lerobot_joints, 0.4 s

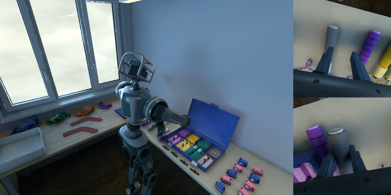R joints 57 13 -108 97 52 -72 96, 298 3 43, 1 1 -100, 2 100 1, 30. L joints 79 45 -127 122 56 -59 90, 291 188 100, -1 1 -100, -1 100 1, 37. Torso joints 501. Base. Camera -545 -894 1064, 54 72 -44, 80 -61 -1
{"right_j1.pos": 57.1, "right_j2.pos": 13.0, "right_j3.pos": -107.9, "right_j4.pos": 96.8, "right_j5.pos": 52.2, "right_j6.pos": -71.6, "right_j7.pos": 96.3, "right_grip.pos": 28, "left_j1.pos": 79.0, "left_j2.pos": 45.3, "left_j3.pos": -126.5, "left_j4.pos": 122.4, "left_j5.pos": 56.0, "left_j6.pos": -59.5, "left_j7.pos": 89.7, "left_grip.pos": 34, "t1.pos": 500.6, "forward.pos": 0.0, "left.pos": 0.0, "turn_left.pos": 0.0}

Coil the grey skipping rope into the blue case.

{"right_j1.pos": 66.3, "right_j2.pos": 23.5, "right_j3.pos": -106.6, "right_j4.pos": 109.3, "right_j5.pos": 57.7, "right_j6.pos": -73.7, "right_j7.pos": 88.9, "right_grip.pos": 0, "left_j1.pos": 78.5, "left_j2.pos": 44.1, "left_j3.pos": -126.1, "left_j4.pos": 122.1, "left_j5.pos": 55.8, "left_j6.pos": -59.8, "left_j7.pos": 90.7, "left_grip.pos": 34, "t1.pos": 501.4, "forward.pos": 0.1, "left.pos": -0.1, "turn_left.pos": 0.0}
